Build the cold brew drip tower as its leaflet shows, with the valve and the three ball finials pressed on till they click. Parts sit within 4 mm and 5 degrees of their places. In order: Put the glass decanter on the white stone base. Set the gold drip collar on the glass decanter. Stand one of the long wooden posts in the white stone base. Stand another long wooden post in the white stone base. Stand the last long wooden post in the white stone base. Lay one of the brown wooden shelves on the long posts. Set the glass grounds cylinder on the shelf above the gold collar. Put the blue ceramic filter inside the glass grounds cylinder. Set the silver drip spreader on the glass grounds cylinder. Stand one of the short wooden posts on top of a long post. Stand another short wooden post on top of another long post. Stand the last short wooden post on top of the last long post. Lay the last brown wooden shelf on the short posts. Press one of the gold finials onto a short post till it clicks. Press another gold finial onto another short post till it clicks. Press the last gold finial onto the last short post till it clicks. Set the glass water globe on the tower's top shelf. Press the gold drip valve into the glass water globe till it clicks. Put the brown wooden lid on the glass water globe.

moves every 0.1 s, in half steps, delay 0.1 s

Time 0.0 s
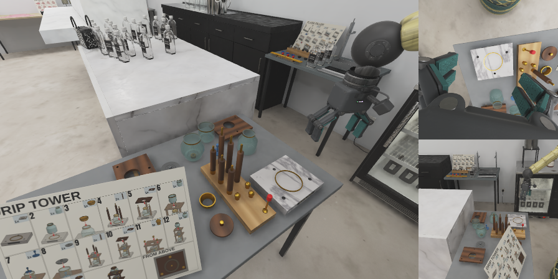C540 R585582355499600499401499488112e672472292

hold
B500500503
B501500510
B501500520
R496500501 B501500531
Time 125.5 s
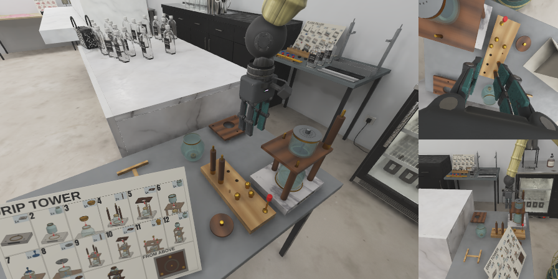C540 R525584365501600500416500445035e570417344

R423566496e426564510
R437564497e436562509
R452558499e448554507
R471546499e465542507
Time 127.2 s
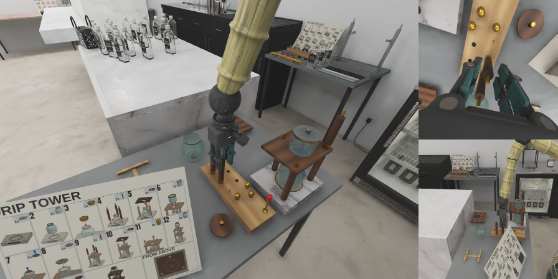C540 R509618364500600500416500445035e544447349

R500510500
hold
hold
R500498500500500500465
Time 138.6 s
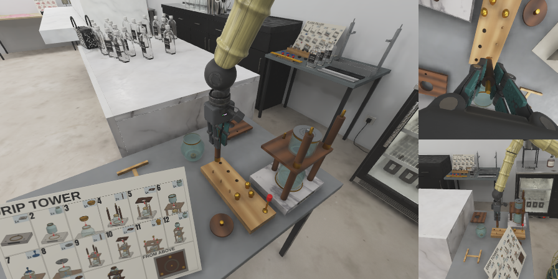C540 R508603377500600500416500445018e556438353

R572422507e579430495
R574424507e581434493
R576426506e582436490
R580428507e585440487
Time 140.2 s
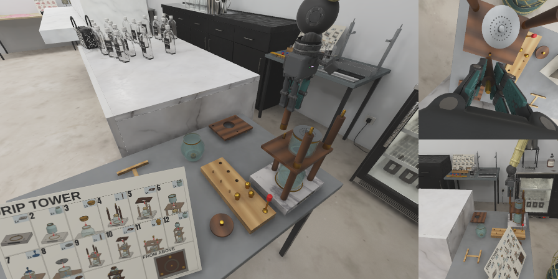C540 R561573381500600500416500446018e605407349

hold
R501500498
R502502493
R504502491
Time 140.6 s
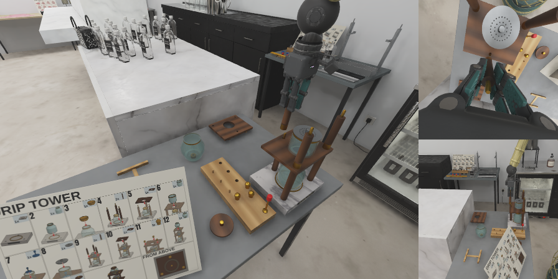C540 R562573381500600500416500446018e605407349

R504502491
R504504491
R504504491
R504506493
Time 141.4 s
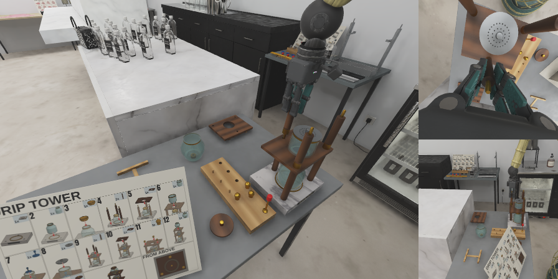C540 R563575378500600500416500446018e602407349

R500510500
R500508500
R500508498
R500510498
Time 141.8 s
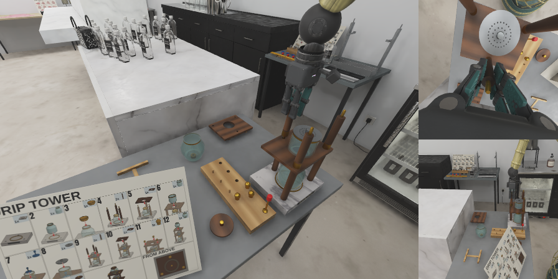C540 R563578379500600500416500446018e601409350

R500510498
R500508498
R500508500
R500508500
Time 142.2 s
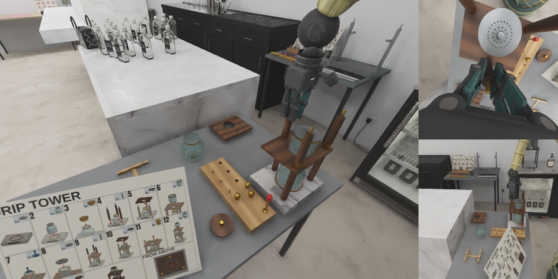C540 R563580378500600500416500446018e599410351

R500508498
hold
R500500498
hold
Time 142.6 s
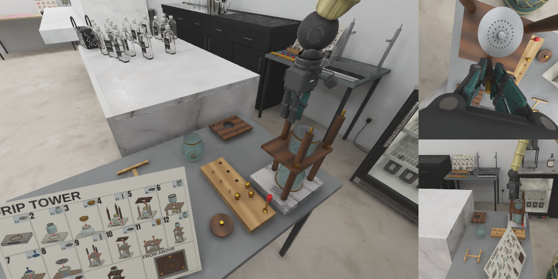C540 R563581378500600500416500446018e598411352

hold
hold
hold
hold
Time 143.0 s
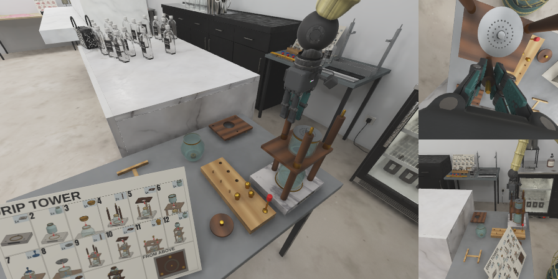C540 R563581378500600500416500446018e598411352

R500500500500500500514
hold
hold
hold
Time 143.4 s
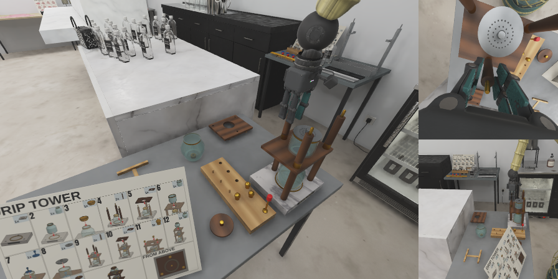C540 R563581379500600500416500446032e598411352

R500498498
hold
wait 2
R500486498
R500468498
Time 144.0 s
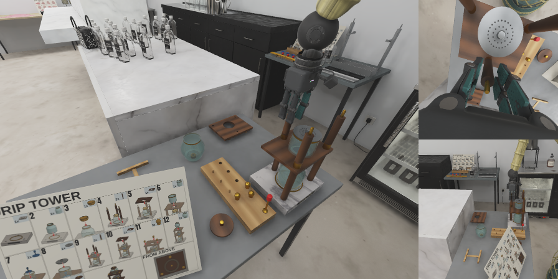C540 R563581378500600500416500446032e598411352

R500440498
R501418498
R499414502
R490426511500504500540
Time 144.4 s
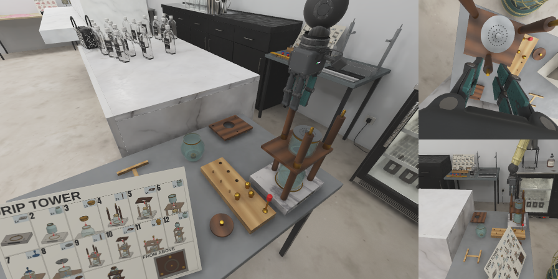C540 R563566378500600500416500446032e607403346

R475456531500514498540e518492491
R464484546500524498540e488510511
R462506548500530500540e467518518
R467514543500534502521e459518516
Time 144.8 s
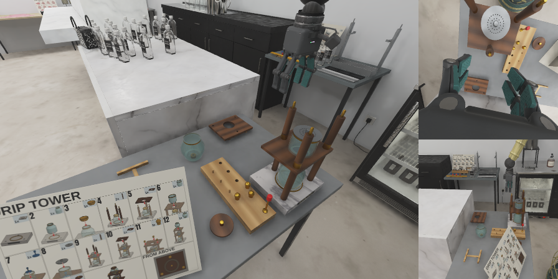C540 R558558386500600500410500457078e611401343

R474514535500536502500
R477514530500536500500
R476516528500536500500
R474520529502536501500
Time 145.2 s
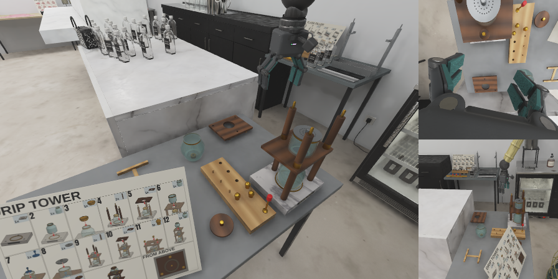C540 R552562394501600499401500483096e602405346

R477520530502536501500
R479520530500536502500
R478520528500534502500
R478522528500534500500
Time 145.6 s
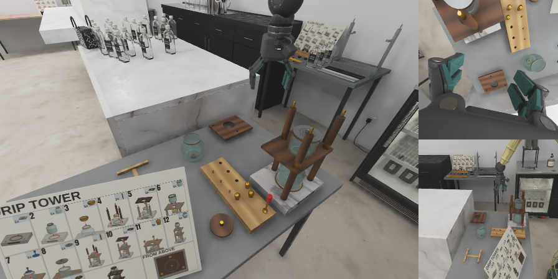C540 R547567401500600500401500511096e592409348

R478522528502536500500
R478522526502536501500
R478522526500534502500
R479524526500534502500
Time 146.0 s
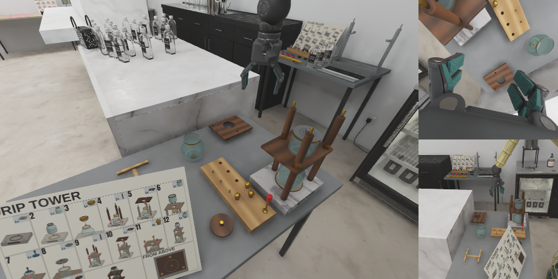C540 R542572407500600500407500538096e583415350

R479526526502536501500e467530510
R479526526502536500500
R479526526500536500500
R479526526500534502500
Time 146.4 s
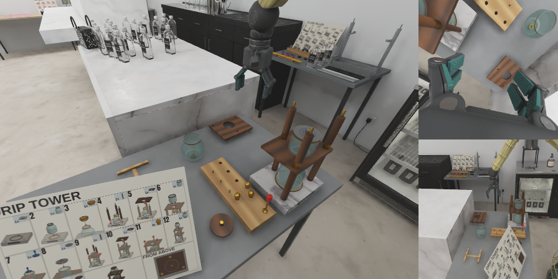C540 R538578413501600500421501562096e575422352

R481526525500534502500
R481528523502536501500
R481530523502536501500
R480528521500534500500
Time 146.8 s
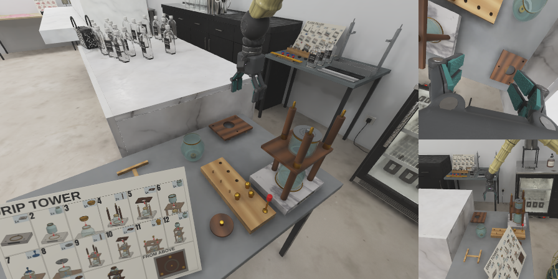C540 R534584419500600500441500581096e567429354

R481528523500534500500
R481530523502536501500
R483530523502536501500
R483530523500536502500
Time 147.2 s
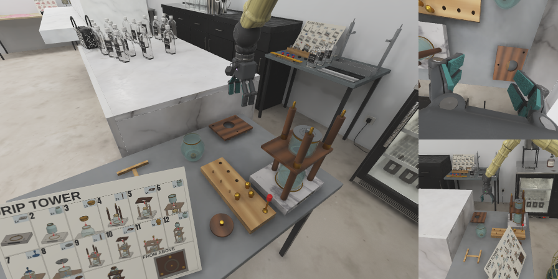C540 R529591425500600500466500594096e559438355

R482530521500536502500
R482530521502534500500
R482532521502534500500
R482532521500536502500
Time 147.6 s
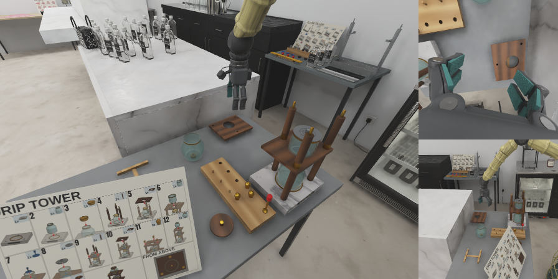C540 R525599431501600500496500600096e550450356

R482532521500536502500
R484532520502534501500
R484532518502534501500
R484532518500536500500
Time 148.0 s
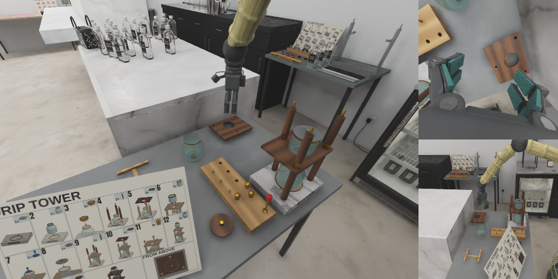C540 R522606435500600500520500598096e545458356

R482532521500536500500
R482532521502536501500
R484532518502534501500
R484534518500534502500
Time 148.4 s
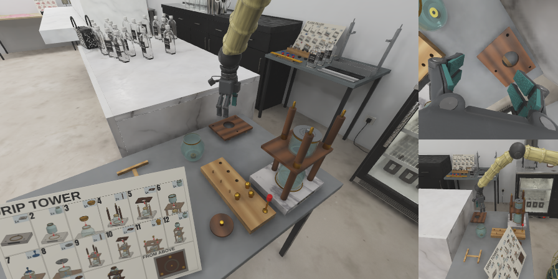C540 R519613440500600500546500589096e540469357

R484534518500536502500
R486534518502536500500
R484538520502534500500
R482544521500534502500
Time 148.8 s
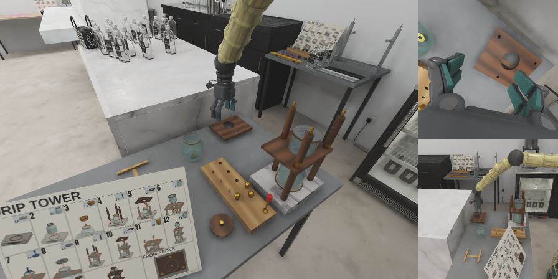C540 R515621444501600500569500573096e537481357

R481552523500530502500
R483558523502524501500
R487548515502516501500
R493532506
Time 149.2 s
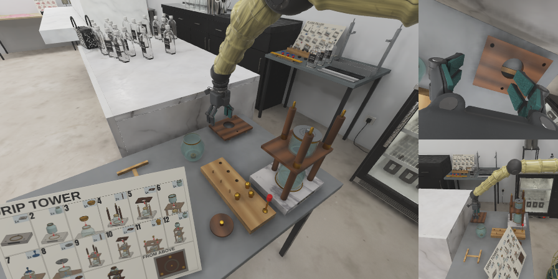C540 R512633450500600500583500556096e536497358

R496514501
R500502498
R500498498500500500500
hold
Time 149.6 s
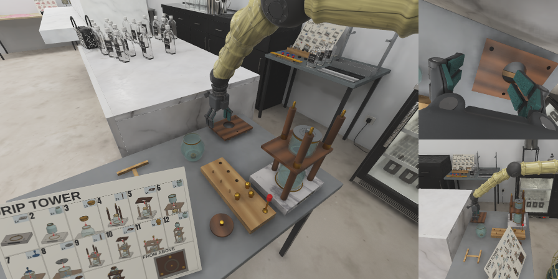C540 R511635450500600500583500555096e537503359

hold
R502508501
R504518501
R507534502500502500500
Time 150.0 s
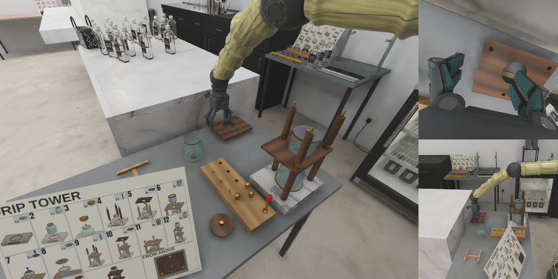C540 R512637451500600500583500555096e537504359

R506540507
R505532505500502500500
R502518501
R501512498
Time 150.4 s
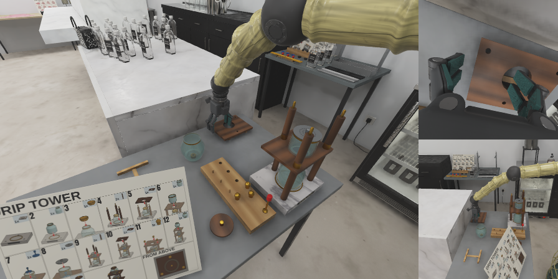C540 R513644452500600499584500554096e539511361

R501512498
R500508500
R500504500
hold
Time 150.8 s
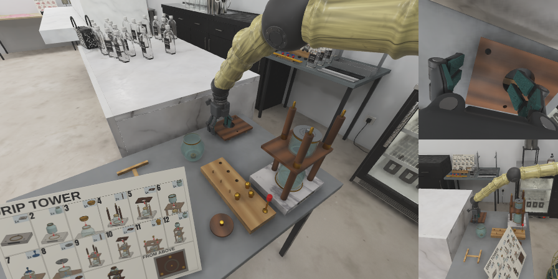C540 R513647452500600500584500554096e539514361

R501498498500500500460
R500498498500500500460
R500498500500500500460
R500498500500500500460
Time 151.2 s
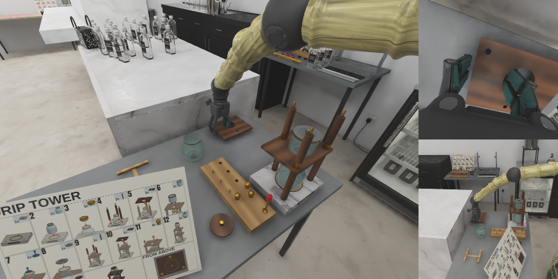C540 R513647452500600500584500554062e540514361

R501500498500500500490
R500500498500500500490
R500500498500500500490
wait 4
R500492500
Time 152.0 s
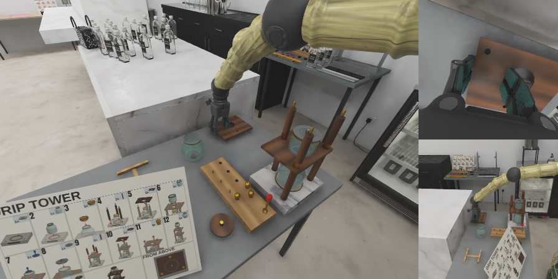C540 R513647452500600500584500554060e540514361

R500484500
R500472500
R500464498
R500466498
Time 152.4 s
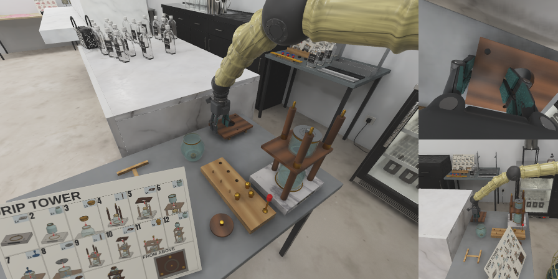C540 R513642452500600500584501554060e539509361

R501476498
hold
R500496500
hold
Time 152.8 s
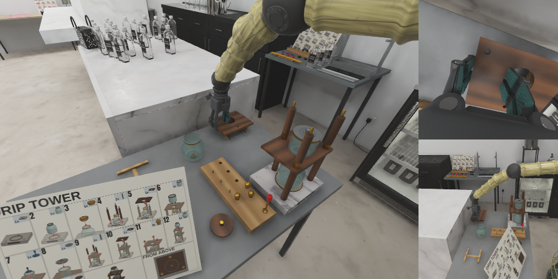C540 R513639452500600499584501554060e538506361

hold
R500496498502500500500
hold
R501490498
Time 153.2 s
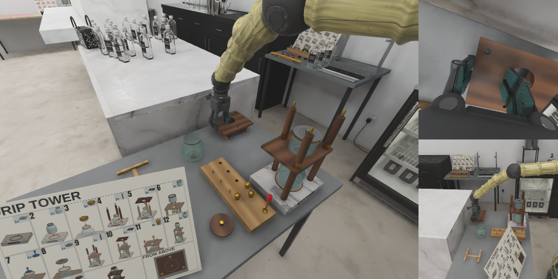C540 R513639452500600500584500554060e538507361

R503476497
R510456489500494498500
R521436478500482498500
R526428473501474498500
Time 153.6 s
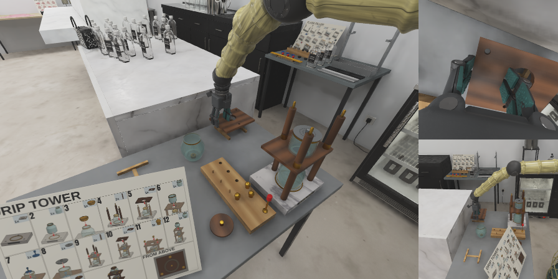C540 R514633450500600500582500557060e538501360

R526432473500468498500
R523444476500464498500
R524454480500464498500
R522458480499464496500
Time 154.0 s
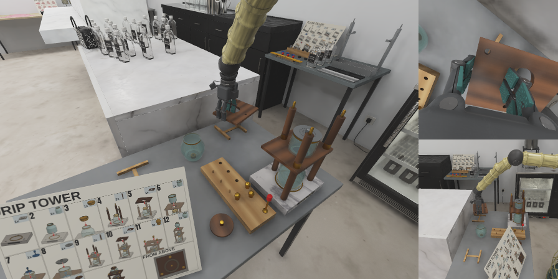C540 R520620445499600501565500576060e539481359

R521456478499464496500
R521454476500464498500
R521454478500464498500
R524456480500464498500
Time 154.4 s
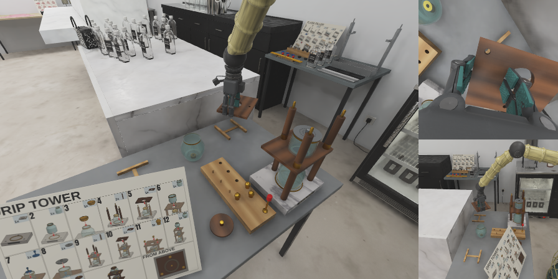C540 R524611440500600501542499591060e543468358

R523458478500464498500
R521460478500464498500
R521458478500464498500
R521456476500464498500e540446503
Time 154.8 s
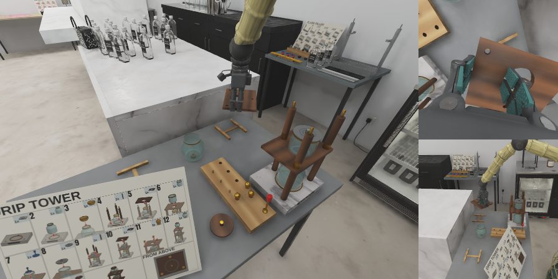C540 R529603435500600500514500599060e548456358

R523458478500464498500e542446502
R525458477498464500500e534452498
R523460476498464500500e532452494
R521458476500464498500e534454494
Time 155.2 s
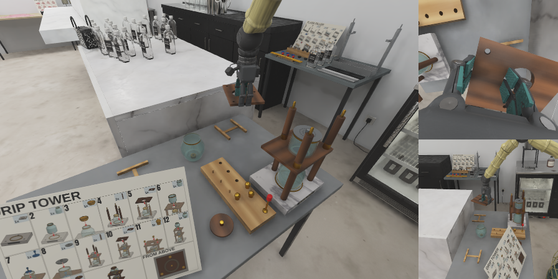C540 R535593430500600500482500598060e559441357

R523458476501464498500e535454491
R525460475500466498500e535456491
R525460475500466498500e537456491
R525462475500464498500e537458491
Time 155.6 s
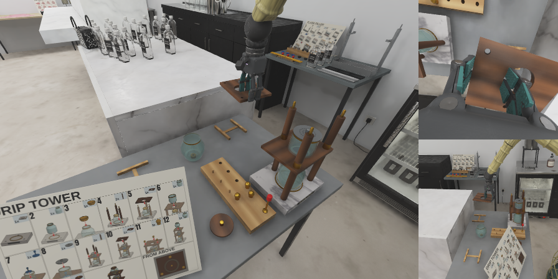C540 R539585425500600500459500591060e565434356

R524462473500464500500e539458490
R524462473500464500500
R526462473500464498500
R526464473500464498500
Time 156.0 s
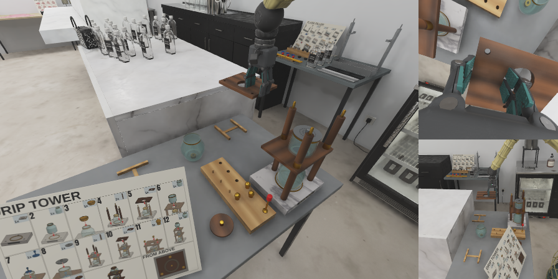C540 R545577419500600500435500576060e574424354

R526464473500464500500
R526466473500466500500
R528466471500466498500
R527468469500464498500
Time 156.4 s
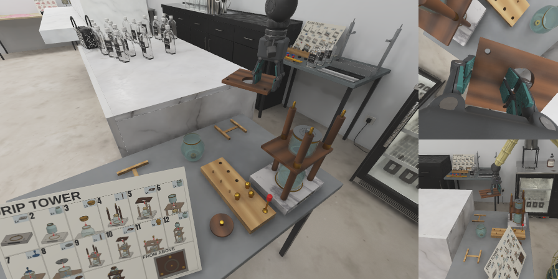C540 R550570414500600500417500556060e584416351

R527468469500464500500
R529470468500464500500
R529472468500464500500
R529474468500464498500
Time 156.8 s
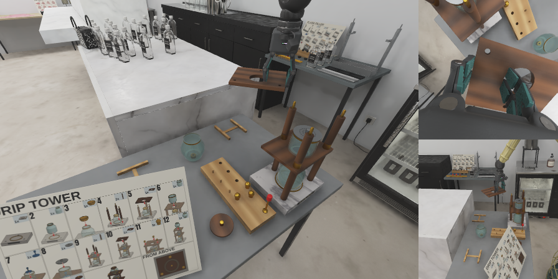C540 R557564407500600500404500530060e594409348

R529474466500464498500e555476489
R530476464500466500500e559478490
R532480463500466500500e552480487
R532484463500464500500e548482486
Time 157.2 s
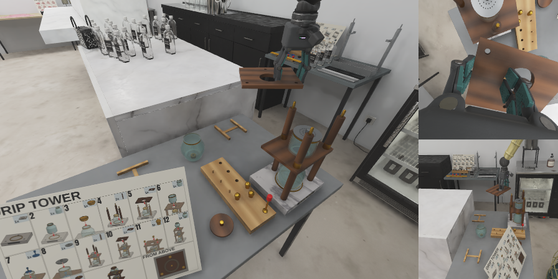C540 R563559399500600500400500502060e605403345

R530486464500464500500e548484486
R532486463500464498500e549484488
R534488463498464499500e549486488
R535492458498464500500
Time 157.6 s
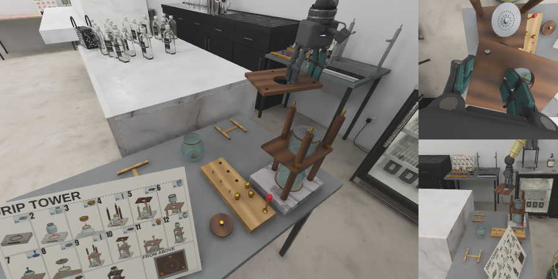C540 R570556391501600500403501474060e616399342

R538496454500466500500
R541504451500468500500
R543520450500474500500
R534530461498482499500
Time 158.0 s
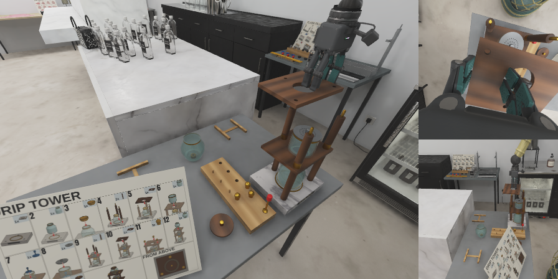C540 R580558380500600501414500448060e625396338

R518530479
R504522493500498500500
R500510498
hold
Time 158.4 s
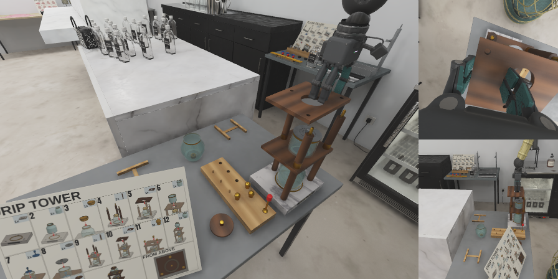C540 R583563378501600500416501445060e623397340

hold
hold
R500500498499500502500
R501500494
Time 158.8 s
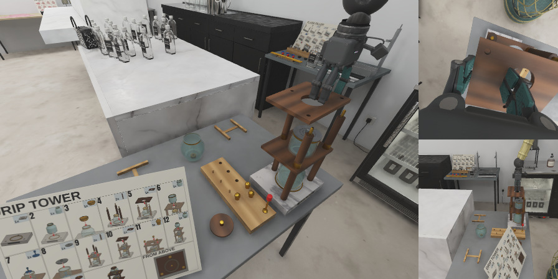C540 R583563377501600500416501445060e623397340

R504500491
R506500490
R503502489
R504502491499500502500
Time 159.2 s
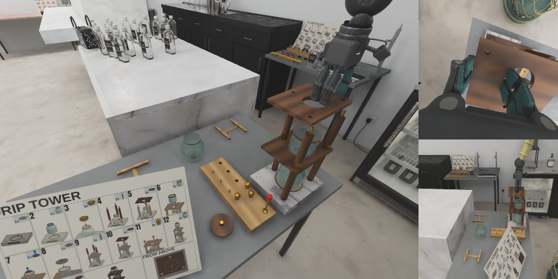C540 R584563376500600500416500445060e624397340

R504502491
R506502490
R503502489
R502502489
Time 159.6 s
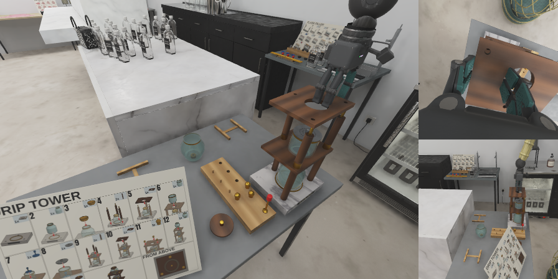C540 R585564374499600499416499445060e624397340

R502502491498498500500
R502506493
R503508497
R501508498
